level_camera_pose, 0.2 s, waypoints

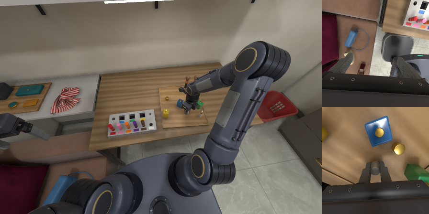R 178 674 425, 0 100 0, 71 0 70, 20. L -444 383 128, 0 100 0, 97 0 24, 110. Camera 705, 0 83 56, 100 0 0
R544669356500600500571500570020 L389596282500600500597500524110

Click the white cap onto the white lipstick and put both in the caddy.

R546663356500600500571500570000
